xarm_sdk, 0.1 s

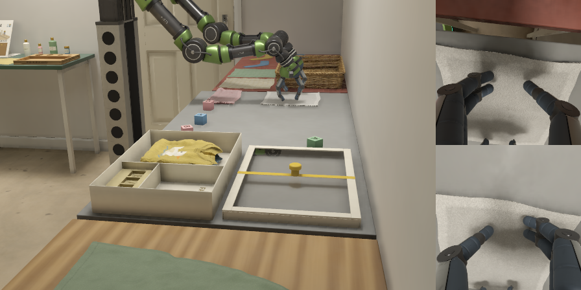R 736 -167 35, 0 0 -100, -97 -23 0, 46, tips 0 -32 146, 12 31 147, -12 31 147. L 739 5 36, -1 0 -100, 100 2 -1, 46, tips 0 32 146, 12 -31 147, -12 -31 147. Base. Camera 901 -2370 560, -21 92 -32, 98 21 -3
right.set_servo_cartesian([736.0, -166.9, 34.5, 179.9, -0.1, -76.5])
right.set_gripper_position(307)
right.move_thumb(0.0, -31.9, 145.7)
right.move_index(11.5, 31.0, 146.8)
right.move_middle(-11.5, 30.6, 147.0)
left.set_servo_cartesian([738.5, 5.1, 36.5, -179.7, 0.2, 91.1])
left.set_gripper_position(308)
left.move_thumb(0.0, 32.3, 145.8)
left.move_index(11.5, -30.5, 146.7)
left.move_middle(-11.5, -30.5, 147.1)
base.move(0.0, 0.0, 0.0)

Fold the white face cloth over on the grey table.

right.set_servo_cartesian([736.2, -167.1, 21.4, 180.0, -0.1, -76.5])
right.set_gripper_position(311)
right.move_thumb(0.0, -32.3, 145.7)
right.move_index(11.5, 30.6, 146.8)
right.move_middle(-11.5, 30.1, 147.0)
left.set_servo_cartesian([738.1, 5.8, 23.4, -179.7, 0.2, 91.1])
left.set_gripper_position(310)
left.move_thumb(0.0, 32.5, 145.8)
left.move_index(11.5, -30.0, 146.7)
left.move_middle(-11.5, -30.1, 147.1)
base.move(0.0, -0.1, 0.0)
